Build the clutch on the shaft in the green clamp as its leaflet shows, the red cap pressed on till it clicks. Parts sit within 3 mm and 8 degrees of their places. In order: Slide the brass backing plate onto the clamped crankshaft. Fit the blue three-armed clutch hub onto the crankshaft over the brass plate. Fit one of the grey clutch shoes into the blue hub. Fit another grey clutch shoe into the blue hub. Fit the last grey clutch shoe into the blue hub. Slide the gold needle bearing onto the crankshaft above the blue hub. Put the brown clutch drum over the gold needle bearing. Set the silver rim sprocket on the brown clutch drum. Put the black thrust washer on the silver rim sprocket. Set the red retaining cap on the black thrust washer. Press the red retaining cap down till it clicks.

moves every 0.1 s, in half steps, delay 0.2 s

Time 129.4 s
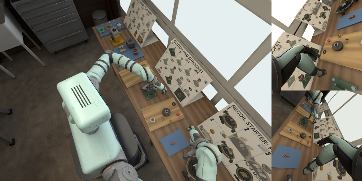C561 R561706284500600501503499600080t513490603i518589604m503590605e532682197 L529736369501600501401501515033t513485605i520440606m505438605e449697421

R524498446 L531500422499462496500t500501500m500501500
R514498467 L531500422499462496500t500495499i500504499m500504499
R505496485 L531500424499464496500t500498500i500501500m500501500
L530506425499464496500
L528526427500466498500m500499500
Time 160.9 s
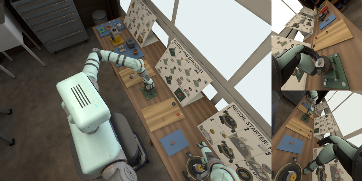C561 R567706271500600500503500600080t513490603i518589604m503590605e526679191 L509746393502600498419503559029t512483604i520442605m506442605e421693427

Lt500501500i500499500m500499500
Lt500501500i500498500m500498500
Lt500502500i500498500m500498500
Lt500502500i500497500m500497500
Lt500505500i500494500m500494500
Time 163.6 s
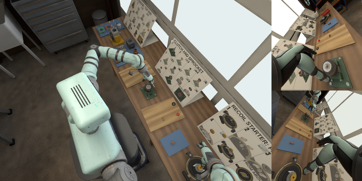C561 R567706271500600500503500600080t513490603i518589604m503590605e526679191 L509735393502600498419503559059t513510603i514414605m505463565e420686428

hold
hold
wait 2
L509496492500502500500t500494501i500502500
L523498485500506500500t500490500i500507498
L543500473500510500500t500487495i500511491
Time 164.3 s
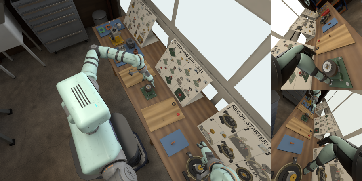C561 R567706271500600500503500600080t513490603i518589604m503590605e526679191 L510735392502600498419503559057t513510603i513416605m505464562e422686428

L562500463502512500500t500487488i500509489
L576500454502514500500t500489487i500508487
L581500449502516500500t500489491i500509493
L583500446502516500500t500497499i500501500
L585502446502516500500t500493499i501506498m500500499
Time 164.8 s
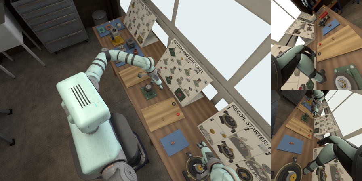C561 R567706271500600500503500600080t513490603i518589604m503590605e527679191 L530736381501600498428502570027t513489591i513433592m505464562e443693424

L583512448502516500500t500496499i500504499m501500500
L578524451502516500500t500495498i501507497m500500499
L567546458502514500500t500500499i500501500m500500501
L554566466502510498500t500499499i500504499
L534576479500506498500t501493498i501508497m500500498
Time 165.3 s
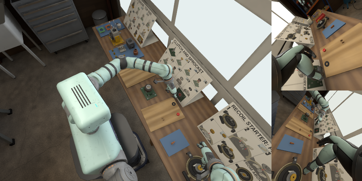C561 R567706271500600500503500600080t513490603i518589604m503590605e526679191 L550742368499600500439500579020t513484591i514438591m505464562e468699410

L518574490500502498500t500501500i499500500m500499500
L505556497t500501500i499496501
L498534500502500498500t500503501m500500502
L496516503
Li500499500
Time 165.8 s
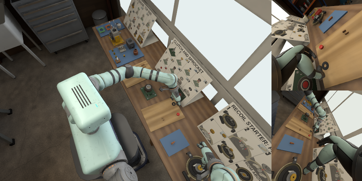C561 R567706271500600500503500600080t513490603i518589604m503590605e526678191 L555759365500600500441500581020t513483590i514438591m505463562e473707400

hold
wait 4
L496496503
hold
L496496501
hold
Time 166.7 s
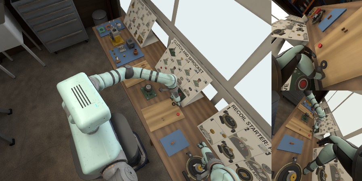C561 R567706271500600500503500600080t513490603i518589604m503590605e526679191 L555760365500600500441500581020t513484590i514437591m505463563e473708400

hold
L498504500
L498512500
L498522500
L496528501
L496524501
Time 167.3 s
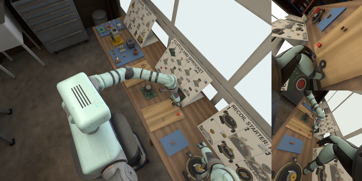C561 R567706271500600500503500600080t513490603i518589604m503590605e526679191 L555763366500600500441500581020t513484590i514437591m505463563e473709399

L496516501
L498506500
hold
hold
Lt500497500i500503500
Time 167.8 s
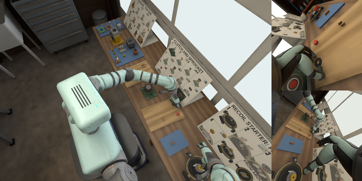C561 R567706271500600500503500600080t513490603i518589604m503590605e526679191 L555768366500600500441500581020t513484590i514437591m505463563e473711398

Lt501495500i501505500
hold
Li501505500
Lt500498500i500505500
hold
Lt500501500i500501500
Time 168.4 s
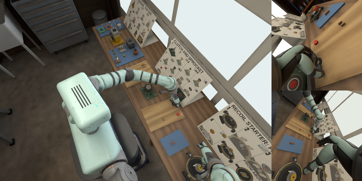C561 R567706271500600500503500600080t513490603i518589604m503590605e526679191 L555767365500600500441500581013t514479591i515444591m505463563e473711398

Lt500497498i501504498m500500498
Lt500493497i501507496m500500497
Lt500492497i501508496
L496496501t501490497i502510496m500500497
L496492501m500500497
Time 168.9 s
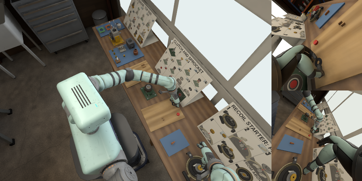C561 R567706271500600500503500600080t513490603i518589604m503590605e526679191 L555767366500600500441500581012t514479591i514444591m505463560e473711398

L498484500
L498474500t501490496m500500497
L496466501
L496468501
L496474501m500500498
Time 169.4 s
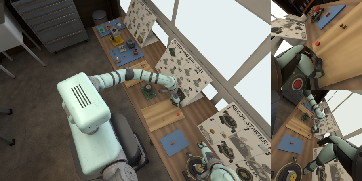C561 R567706271500600500503500600080t513490603i518589604m503590605e526679191 L555763366500600500441500581012t514479591i515445592m505463556e473709399

L498484500
L498492500
Lm500499498
hold
L496496501
L496484501
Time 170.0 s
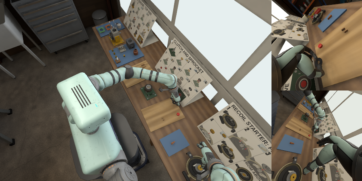C561 R567706271500600500503500600080t513490603i518589604m503590605e526679191 L555760365500600500441500581013t514479591i515445592m505463553e473708400

L495468503
L489442506
L478420511498498500500
L456416525500496500500
L436426538500494500500
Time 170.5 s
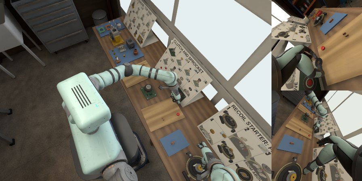C561 R567706271500600500503500600080t513490603i518589604m503590605e526679191 L553748367500600500441500580013t514479591i515445592m505462553e471702406

L420450547500492502500
L409472553498490502500
L405488556498490502500
L403496556500490502500
L403498556500490502500
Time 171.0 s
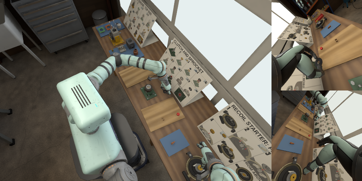C561 R567706271500600500503500600080t513490603i518589604m503590605e526679191 L530737381500600501434499575013t514479591i515445592m505462553e450696421

L409502553500492502500
L423514544500492502500
L440526535500494502500
L465532519
L489528508
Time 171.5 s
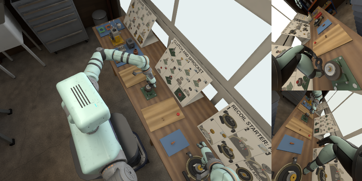C561 R567706271500600500503500600080t513490603i518589604m503590605e526679191 L510741393499600501428499570013t514479591i515445592m505462553e426691427

L498516502
L498504498
hold
hold
hold
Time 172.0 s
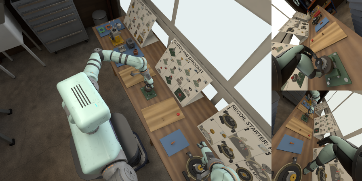C561 R567706271500600500503500600080t513490603i518589604m503590605e526679191 L509744393499600501428498570013t514479591i515445592m505462553e424693427

hold
L500498500
hold
L500498498
hold
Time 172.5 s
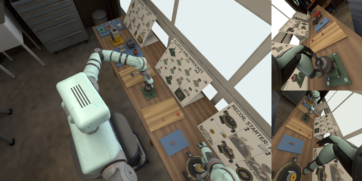C561 R567706271500600500503500600080t513490603i518589604m503590605e526679191 L509744394499600501428498570013t514479591i515445592m505462553e424693427

hold
hold
L498500498
L498504498500498502500
L498506500
L498506500
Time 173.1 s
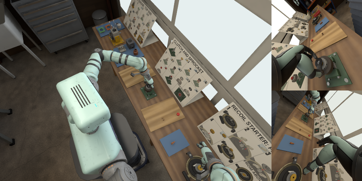C561 R567706271500600500503500600080t513490603i518589604m503590605e526679191 L509745393498600502428498569013t514479591i515445592m505462553e425694427

L498508498
L498508498
L498504500
hold
hold
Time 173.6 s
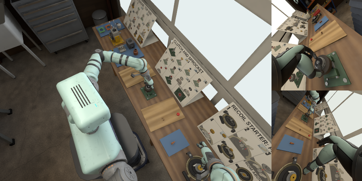C561 R567706271500600500503500600080t513490603i518589604m503590605e526679191 L510747393498600501428497569013t514479591i515445592m505462553e425695427

Lt501492497i500507498
Lt500497499i500502499
Lt500501500i500499500
Lt500502500
Lt499503500i500498500
Lt499505500i499494500m500501503
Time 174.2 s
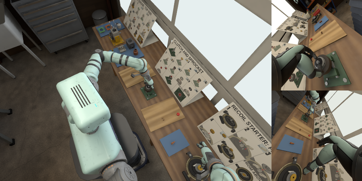C561 R567706271500600500503500600080t513490603i518589604m503590605e526679191 L510747393498600502428497569013t515479591i515444592m505462553e425695427

Lt499503500m500500505
Lt500501499m500500505
L498496498m500500505
L498486498m500500504
L498474500m500501504
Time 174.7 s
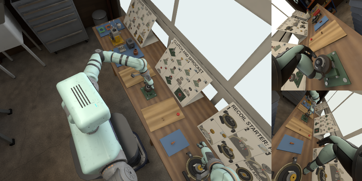C561 R567706271500600500503500600080t513490603i518589604m503590605e526679191 L510747393498600502428497569020t514483591i514438592m505463558e425695427

L498456500
L498444498
L498452498
L498468498
L498482500
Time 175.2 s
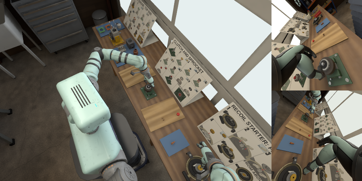C561 R567706271500600500503500600080t513490603i518589604m503590605e526679191 L510738393498600502428497569019t514483590i514438592m505464562e425689428

L498492500
hold
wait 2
Lt500502503i500497504m500500504
Lt500509510i501489511m499498517
Lt502519514i503479513m499481536
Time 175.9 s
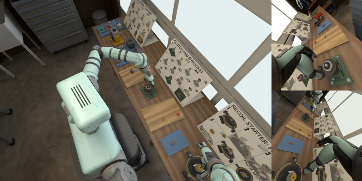C561 R567706271500600500503500600080t513490603i518589604m503590605e526679191 L510735393498600502428497569019t514483590i514438592m505464562e425688428

Lt500524510i503478508m500453538
Lt499519503i505488502m501454525
Lt498510499i504494499m501464508
Lm501483500
Lt499502500
